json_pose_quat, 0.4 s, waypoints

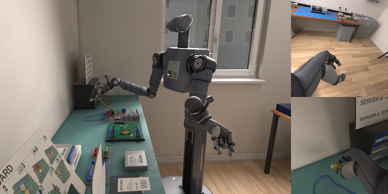R 512 -499 127, 63 38 -68, 51 -86 0, 0, tips 13 36 124, 16 58 125, 7 45 63, -10 43 56, -22 42 50. L 339 647 170, 37 62 -70, 92 -34 19, 17, tips 15 -24 124, 15 -69 125, 6 -43 74, -9 -40 65, -22 -39 59. Base. Camera 980 1168 577, -48 -84 -25, -87 49 1
{"right": {"position": [0.512, -0.499, 0.127], "rotation": [0.106, -0.882, -0.244, -0.388], "gripper": 0.000, "thumb": [0.013, 0.036, 0.124], "index": [0.016, 0.058, 0.125], "middle": [0.007, 0.045, 0.063], "ring": [-0.010, 0.043, 0.056], "little": [-0.022, 0.042, 0.050]}, "left": {"position": [0.339, 0.647, 0.170], "rotation": [0.146, -0.733, -0.558, -0.361], "gripper": 0.017, "thumb": [0.015, -0.024, 0.124], "index": [0.015, -0.069, 0.125], "middle": [0.006, -0.043, 0.074], "ring": [-0.009, -0.040, 0.065], "little": [-0.022, -0.039, 0.059]}, "base": [0.000, 0.000, 0.000]}

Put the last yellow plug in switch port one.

{"right": {"position": [0.385, -0.550, 0.196], "rotation": [0.011, -0.918, -0.026, -0.396], "thumb": [0.019, 0.069, 0.108], "index": [0.022, 0.026, 0.108], "ring": [-0.010, 0.042, 0.056]}, "left": {"index": [0.015, -0.070, 0.126], "little": [-0.021, -0.039, 0.059]}}
